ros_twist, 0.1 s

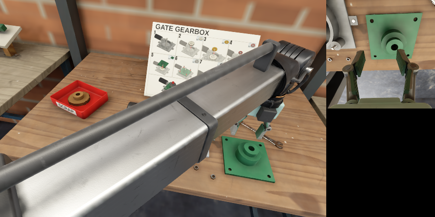R 826 -153 112, 0 1 -100, 52 -86 -1, 62. Base. Camera 384 -172 512, 59 44 -68, 64 -76 6

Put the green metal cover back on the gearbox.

twist: {linear: {x: 0.014, y: -0.048, z: -0.038}, angular: {x: 0.00, y: 0.00, z: 0.00}}
gripper: {position: 0.062}
cmd_vel: {linear: {x: 0.000, y: 0.000}, angular: {z: 0.00}}
